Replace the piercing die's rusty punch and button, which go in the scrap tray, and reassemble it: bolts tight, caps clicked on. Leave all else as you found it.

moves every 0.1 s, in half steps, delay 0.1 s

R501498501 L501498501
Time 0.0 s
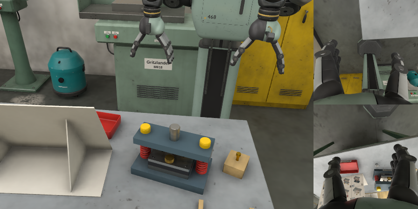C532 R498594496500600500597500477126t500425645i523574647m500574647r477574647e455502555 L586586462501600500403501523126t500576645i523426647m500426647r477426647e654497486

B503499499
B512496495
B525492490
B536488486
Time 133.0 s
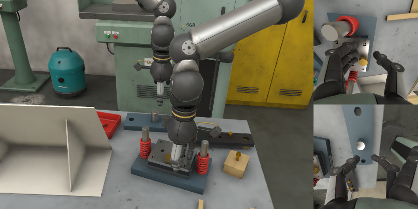C532 R508622464500600501506499600027t500476645i523602630m500522647r477601631e456503494 L517628398500600500466500406035t500528645i523476646m500475646r477474647e579530433

L409498526e406524539
L429502492e410532540
L474500460
L534498453
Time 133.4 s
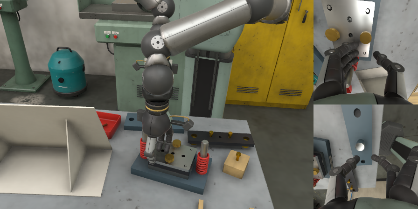C532 R507622465501600500506500600027t500476645i523602630m500522647r477601631e455503494 L503628397501600500465501406035t500528645i523474646m500475646r477474647e563535441

L583498462
L604498465
L588498480i500510499
L533498527i500503500m500508499
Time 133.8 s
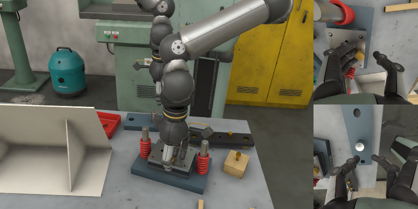C532 R508622465501600500506500600027t500476645i523602630m500522647r477601631e456503494 L519628392500600501466501406037t500528645i523474646m500473647r477469648e577532434

L475498566m500503500r500507499
L428498562m500501500r500503499
L409496526r500501500
L429500492m500499500
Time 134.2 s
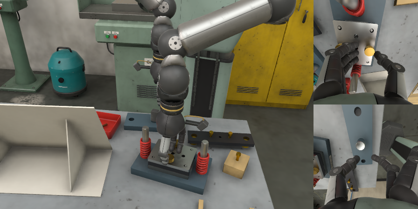C532 R508622465500600500506500600027t500476645i523602630m500522647r477601631e456503494 L507628401500600500466500406035t500528645i523475646m500475647r477475646e569533437

L475500462
L536498454
L582496460
L604498465
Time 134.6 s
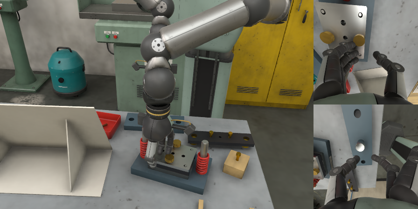C532 R507622465501600500506500600027t500476645i523602630m500522647r477601631e455503494 L509628395500600501465501406040t500528645i523467648m500470647r477475647e569534437

L590500481497500500500i500510498m500505499
L534498525i500503499m500509498
L475496566m500503499
L425496565i500499500
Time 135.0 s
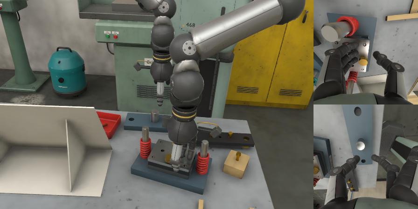C532 R508622464500600501506499600027t500476645i523602630m500522647r477601631e456503494 L517628398500600500466500406034t500528645i523475646m500475646r477474647e579531433

L408498527
L430502491m500499501
L474500460
L534498453
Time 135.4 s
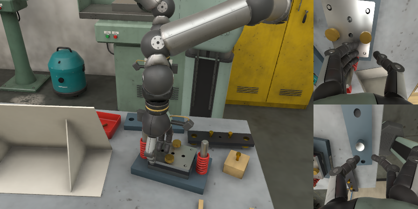C532 R507622465501600500506500600027t500476645i523602630m500522647r477601631e455503494 L503628398501600500466500406036t500528645i523474646m500474647r477475647e563536440

L583496462e565482467
L604498465i500508500e590472460
L587498479i500510499m500505499
L523500510i500503500m500508498
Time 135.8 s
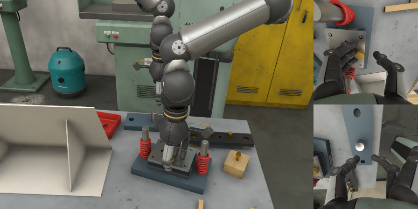C532 R508622465500600500506500600027t500476645i523602630m500522647r477601631e456503494 L519628392500600500466500406038t500528645i523474647m500472647r477468648e578532434

L465498539m500503499r500507498
L457498539i500499500m500501500r500505499
L483498519
Lr500500501
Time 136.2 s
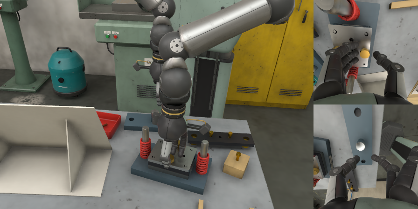C532 R507622465501600500506500600027t500476645i523602630m500522647r477601631e455503494 L513628397500600500466500406035t500528645i523475647m500475647r477475646e575532435

L504498501r500499500
L499498504
L466498520
L438498530
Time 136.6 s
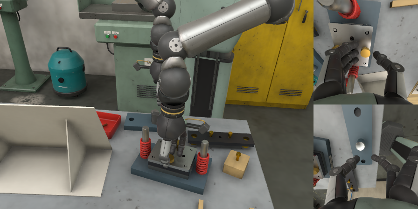C532 R508622465500600500506500600027t500476645i523602630m500522647r477601631e455503494 L511628399500600500466500406035t500528645i523474647m500475647r477475646e572532436

L445498507
L480498474
L536498460
L582498463
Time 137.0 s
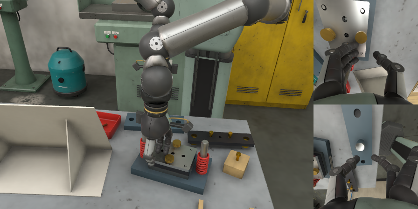C532 R507622465501600500506500600027t500476645i523602630m500522647r477601631e455503494 L505628397500600501465501406035t500528645i523469647m500475647r477475646e565535439

L602498465i500506499
L585500480i500508499
L531500525i500502500m500506499
L472498564m500502499r500506499
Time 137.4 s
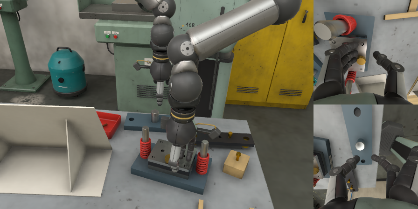C532 R508622465500600500506500600027t500476645i523602630m500522647r477601631e455503494 L520629394500600500466500406035t500528645i523475647m500474647r477473647e580532433

L425496559r500502500
L408496527
L430500494m500499500
L477500466
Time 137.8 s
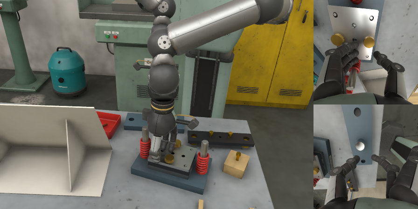C532 R507622465501600500506500600027t500476645i523602630m500522647r477601631e456503494 L504628400501600500466500406035t500528645i523475647m500475646r477475647e565535439

L538500458
L583498462
L602496465i500506499
L588498480i500508498
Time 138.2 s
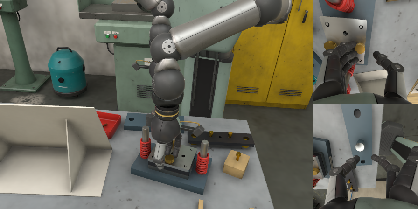C532 R507622465501600500506500600027t500476645i523602630m500522647r477601631e456503494 L515628393500600500466500406041t500528645i523473647m500469647r477472647e575534434

L531498525i500502499m500506499
L471498565r500506499e496490504
L425498559m500501500r500502499e440502524
L408498527
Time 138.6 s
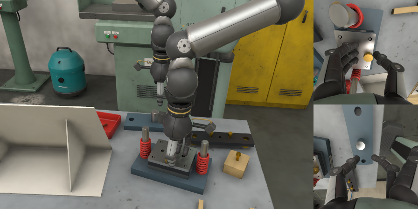C532 R508622465500600500506500600027t500476645i523602630m500522647r477601631e456503494 L513628400500600500466500406037t500530645i523475646m500475646r477475646e576531434

L430500494
L474498466r500499500
L538498458
L583498462
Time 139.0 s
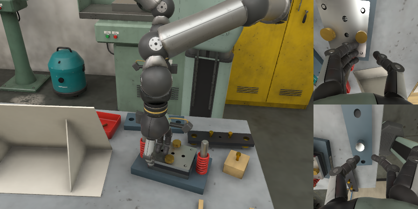C532 R507622465501600500506500600027t500476645i523602630m500522647r477601631e455503494 L505629397500600501465501406035t500528645i523469647m500475646r477475646e565535439

L602496465
L585498480i500507499
L531500525i500502500m500507499r500502500
L479498562m500502500r500506500
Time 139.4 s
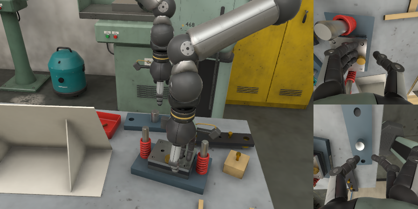C532 R508622465500600500506500600027t500476645i523602630m500522647r477601631e455503494 L520629394500600500466500406036t500528645i523475646m500474646r477473646e580532433

L461496543r500502500
L470496500
L484498488
hold
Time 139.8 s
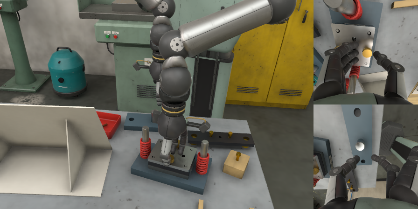C532 R507622465501600500506500600027t500476645i523602630m500522647r477601631e455503494 L513628398500600500466500406035t500528645i523475646m500475647r477475647e575533434

hold
hold
L501502499500502500500t500499500i500501500m500502500r500502500
L500506497500504500500t500495500i500505500m500505500r500505500
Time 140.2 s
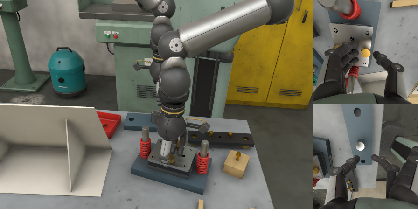C532 R508622465501600500506500600027t500476645i523602630m500522647r477601631e455503494 L513628397500600500465500406035t500527645i523475646m500475647r477475647e575533435

L500506500500506500500t500492500i500508500m500508500r500508500
L501502501500506500500t500489500i500510500m500510500r500510500
L503498500500506500500t500497500i500501500m500501500r500499500
L503498500499508501500t500494498i500501499m500505498r500502499
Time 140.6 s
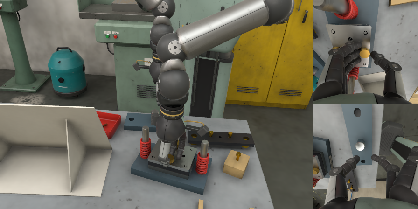C532 R508622465501600500506500600027t500476645i523602630m500522647r477601631e455503494 L513629397500600500461501408023t500519645i523483646m500478648r477483647e574533435

L503498500499510501500t500483491i500507496m500512495r500507496
L503498500500514500500t500471483i500515494m500520492r500516493
L501498501500524500500t500471483i500514495m500521492r500515494
L502496504500534500500t500471483i500512496m500526490r500512496
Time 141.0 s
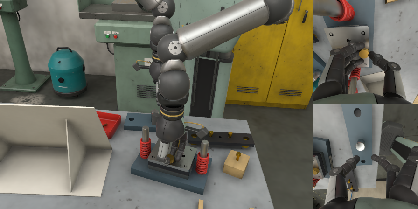C532 R507622465501600500506500600027t500476645i523602630m500522647r477601631e455503494 L513630396500600500450500413019t500514642i523494641m500476647r477495641e574533435

L505496507499544499500t500473485m500529490
L505496507499548501500m500530489r500504499
L505496507499532501500i500502500m500531489
L506496508500514500500t500474485i500502500m500532488r500502500
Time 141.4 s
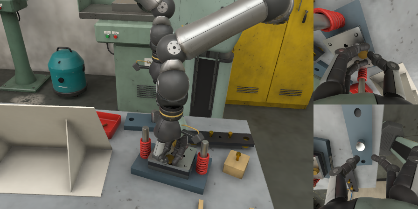C532 R507622465501600500506500600027t500476645i523602630m500522647r477601631e455502494 L513629396500600500428500430018t500512642i523500639m500476647r477501639e573531436

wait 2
L505498507t500479489m500524492
Lt500493497m500509498
Lt500501500i500499500m500500501r500499500
L505500507i500498500m500499500r500498500
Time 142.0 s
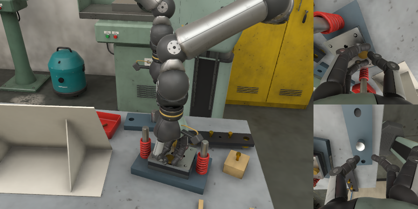C532 R507622465501600500506500600027t500476645i523602630m500522647r477601631e455502494 L513629396500600500427501431020t500514643i523502639m500476648r477503639e573531436

Lt500500499
L502498507t500499499i500498500m500498499r500498500
L502482507t500501500i500496501m500496500r500496501
L502464504t500506500i500487503m500494499r500487503
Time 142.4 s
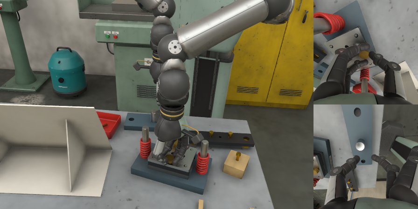C532 R508622465501600500506500600027t500476645i523602630m500522647r477601631e455503494 L513629397500600500427500432024t500517643i523500639m500475647r477500639e573530436

L503450503t500513501i500479505m500493499r500478505
L503446503i500479505r500478505
L503448503t500508501i500484504m500498500r500484504
L500456503t500504501m500501500r500491502
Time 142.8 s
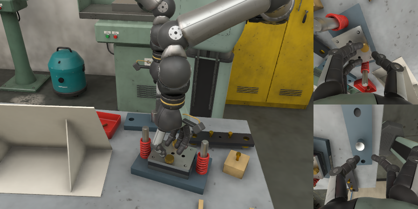C532 R508622465501600500506500600027t500476645i523602630m500522647r477601631e455503494 L513619397500600500427500432041t500527644i523479645m500468647r477479644e574524438

L501474501i500495501m500503500r500495501
L501490501m500503500r500497501
L503498503m500503500
hold
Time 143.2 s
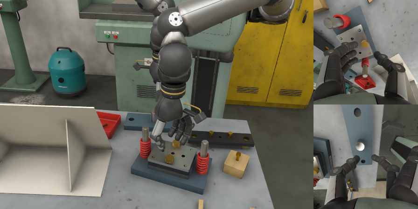C532 R507622465501600500506500600027t500476645i523602630m500522647r477601631e455503494 L513614397500600500427501432041t500529645i523473646m500471647r477472646e574522438

Li500499501
Lt500507503i500488503m500494502r500490502
Lt500522505i500465502m500479504r500469503
L501498501t500536503i500447495m500464502r500440491
Lt500535499i500446485m500463498r500445486
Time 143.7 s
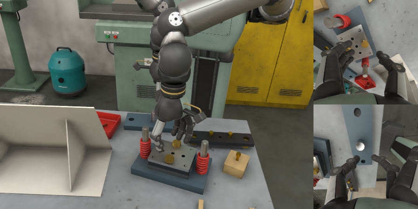C532 R507622465501600500506500600027t500476645i523602630m500522647r477601631e455503494 L513614397500600500427501432078t500547649i523440650m500452651r477441650e574522438

Lt500528496i500459481m500474496r500463485
Lr500484491
Lt500509497i500488491r500490493
Lr500492493
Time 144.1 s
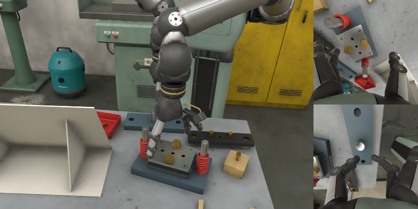C532 R507622465501600500506500600027t500476645i523602630m500522647r477601631e455503494 L513614397500600500427501432126t500573646i523400631m500426647r477403634e574522438

R504498501t500499500m500501500 L503494503t500501499m500501500r500494495
R520498496t500496500m500505500 L512474505t500496499m500505499
R536500490t500492500m500508500 L527456509499498501500t500493499m500508499
R546500485499500501500t500490500m500510500 L560460511499492501500t500490499m500510499e561462493
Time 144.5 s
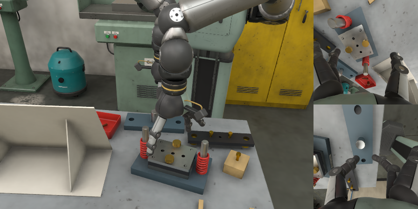C532 R511622464501600500506500600034t500473645i523602630m500526647r477601631e458503492 L515609398500600500427500431120t500570645i523398629m500432647r477397629e578518438

R545498486t500488500m500511500 L589478518500488500500t500490500m500510500e587466487
R528498493t500488500m500512500 L603490520501488499500t500491500m500510500
Rt500487500m500512500 L603496523500486500500t500493500m500511500
Rt500490500m500510500 L600498523500486500500t500494500m500511500
